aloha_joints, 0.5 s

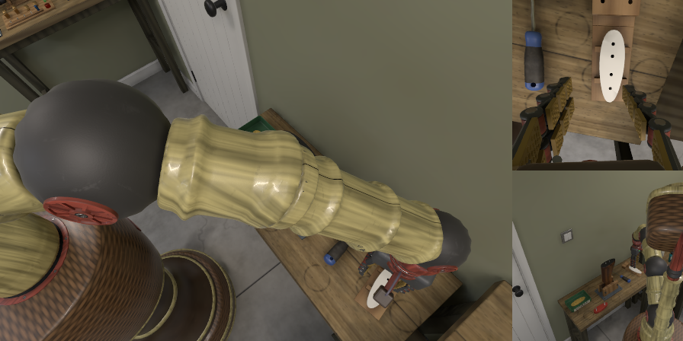R joints 54 54 18 61 0 48 -53, 474 -601 125, 0 0 -100, -1 -100 0, 60. Torso joints 263. Base. Camera 267 -521 813, 32 40 -86, 62 -78 -13
[0.936, 0.935, 0.306, 1.057, 0.003, 0.840, -0.929, 0.46, 0.263, 0.000, 0.000, 0.000]

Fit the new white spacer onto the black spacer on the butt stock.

[0.938, 1.071, 0.259, 0.921, -0.002, 0.877, -0.858, 0.46, 0.264, 0.000, 0.000, 0.000]
